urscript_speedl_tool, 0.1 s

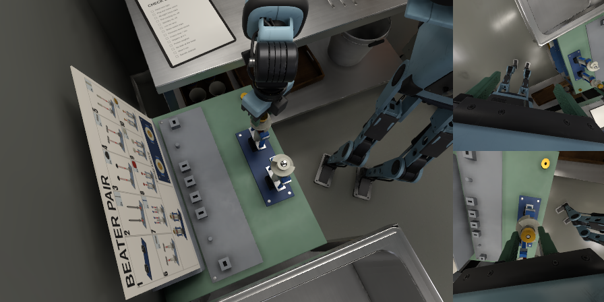R 81 636 322, 0 100 0, 74 0 68, 39. L 483 374 103, 0 100 0, -94 0 34, 110. Base. Camera 1629, -1 94 34, 100 1 0

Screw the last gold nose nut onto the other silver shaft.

speedl(in_tool([0.009, 0.007, -0.085, 0.00, 0.00, 0.00]), a=5) # right
rq_move(165) # right
speedl(in_tool([0.000, 0.000, 0.000, 0.00, 0.00, 0.00]), a=5) # left
rq_move(0) # left
set_base([0.000, 0.000, 0.00])
